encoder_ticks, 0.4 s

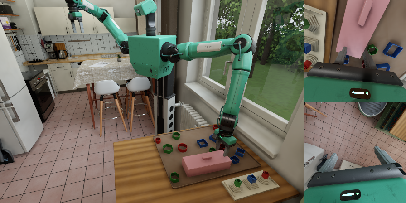R joints 5 128 23 104 -45 104 -154, 397 -419 709, 0 0 -100, 0 100 0, 110. L joints -5 103 -60 97 -75 25 -36, 243 689 94, 0 0 -100, -45 -89 0, 48. Torso joints 855. Base. Camera 996 850 757, -66 -60 -45, -66 75 -2
2103,3501,2314,3226,1534,3229,292,110,1986,3220,1367,3156,1195,2332,1641,48,855,0,0,2048

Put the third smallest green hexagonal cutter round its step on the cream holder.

2103,3502,2314,3225,1535,3228,292,110,1937,3233,1324,3272,915,2232,1910,48,854,0,0,2048
